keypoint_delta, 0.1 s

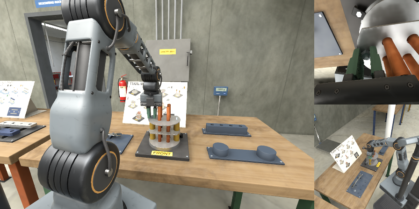R -27 235 630, 0 100 0, 99 0 -12, 16. Base. Camera 392, 0 28 96, 100 1 0

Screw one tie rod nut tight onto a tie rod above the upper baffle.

R500500500485500503515500497 B500500500
